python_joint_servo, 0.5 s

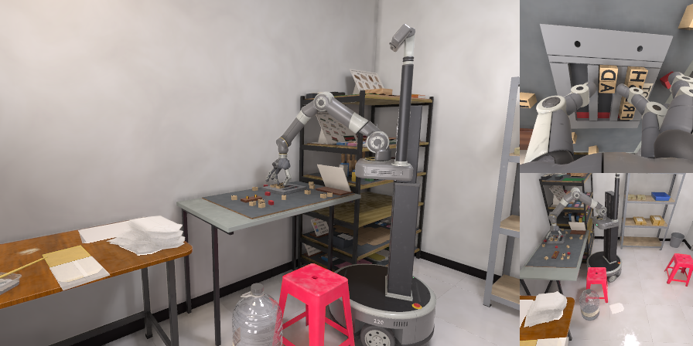R joints 0 47 -15 91 4 47 -10, 668 -116 68, 5 -2 -100, 91 -40 6, 35, tips 0 -30 176, 30 108 168, 0 28 178, -30 116 165. Torso joints 742. Base. Camera 26 1887 491, 37 -92 -17, -93 -37 -1
arm.servo_j([-0.008, 0.827, -0.265, 1.588, 0.064, 0.819, -0.175])
arm.gripper.move(0.035)
arm.move_thumb(0.000, -0.030, 0.176)
arm.move_index(0.030, 0.108, 0.168)
arm.move_middle(0.000, 0.028, 0.178)
arm.move_ring(-0.030, 0.116, 0.165)
torso.move(0.742)
base.move(0.000, 0.000, 0.000)

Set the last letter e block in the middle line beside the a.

arm.servo_j([-0.128, 0.737, -0.154, 1.658, -0.052, 0.814, -0.351])
arm.move_thumb(0.000, -0.030, 0.175)
arm.move_index(0.030, 0.124, 0.158)
arm.move_ring(-0.030, 0.124, 0.157)
